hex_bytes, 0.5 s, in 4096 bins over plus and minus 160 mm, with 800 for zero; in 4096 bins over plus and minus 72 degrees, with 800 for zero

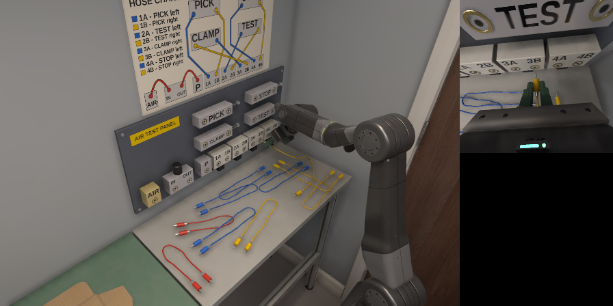R 159 681 1054, -44 79 44, 71 1 70, 13. Base. Camera 804, 0 57 82, 100 0 0

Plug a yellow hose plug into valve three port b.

85B80383F7F17FF7F4FF3800800800
